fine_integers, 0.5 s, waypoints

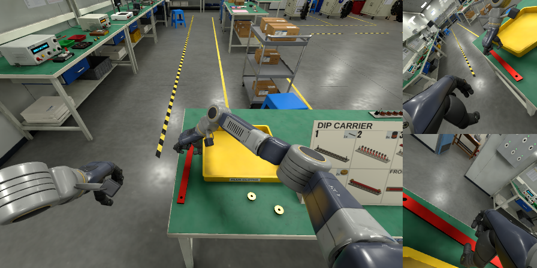R 602 55 40, 0 0 -100, 9 100 0, 23, tips 16 21 106, 17 73 107, 6 44 74, -10 40 66, -22 39 60. L 357 242 173, 0 0 -100, -100 0 0, 42, tips 15 -18 125, 23 -75 125, 6 -75 125, -10 -40 66, -21 -39 60. Base. Head 0 43. Camera 116 1 612, 73 0 -68, 0 -100 0
60166,5494,4030,1458,31377,61,2282,1623,2075,10610,1652,7340,10747,624,4373,7414,-982,4050,6606,-2157,3936,5970,35739,24158,17252,-22259,22159,-32,4171,1543,-1830,12459,2349,-7495,12539,630,-7508,12527,-980,-3996,6594,-2144,-3883,5977,0,0,0,4,7495

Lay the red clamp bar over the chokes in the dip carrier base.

60134,5916,-632,1355,31393,32,2286,1621,2037,10590,1586,7343,10749,624,4373,7350,-988,4037,6534,-2137,3937,5977,35746,24158,17249,-22249,22148,-18,4160,1531,-1842,12459,2352,-7490,12541,626,-7472,12534,-985,-3993,6585,-2123,-3879,5983,0,14,3,23,7497
